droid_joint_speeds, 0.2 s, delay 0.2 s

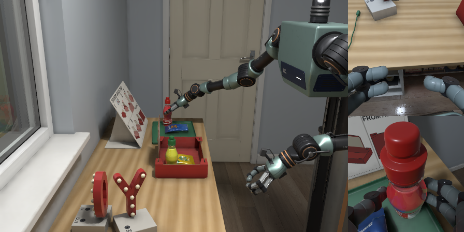R joints 17 44 40 69 -22 60, 561 -718 848, 71 -31 -63, -40 -92 0, 48, tips 0 -33 145, 12 33 147, -12 32 146. L joints -49 5 132 11 -34 77, 332 220 878, 75 -12 -65, -19 -98 -4, 44, tips 0 31 129, 12 -30 130, -12 -30 131. Torso joints 783. Base. Camera 661 1237 1485, -7 -94 -32, -100 7 1

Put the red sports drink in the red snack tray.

[-0.20, 0.11, 0.37, -0.35, -0.08, 0.57, 0.75, 0.000, 0.000, 0.000, 0.000, -0.005, -0.001, 0.000, -0.009, -0.002, 0.00, 0.01, 0.00, 0.00, 0.01, 0.01, 0.65, 0.000, 0.000, 0.000, 0.000, 0.000, 0.000, 0.000, 0.000, 0.000, 0.000, 0.000, 0.000, 0.00]
